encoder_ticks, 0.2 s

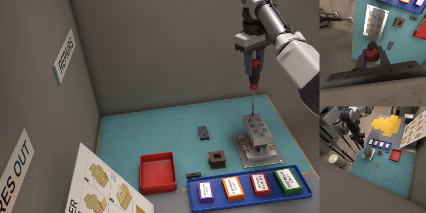R joints -43 108 59 118 -122 -107 -23, 564 -129 278, 0 0 -100, 89 45 0, 31. Torso joints 621. Base. Camera 846 821 785, 2 -85 -53, -99 6 -13
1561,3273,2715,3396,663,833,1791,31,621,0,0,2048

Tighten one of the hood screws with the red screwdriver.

1567,3266,2715,3393,668,827,2153,22,621,0,0,2048
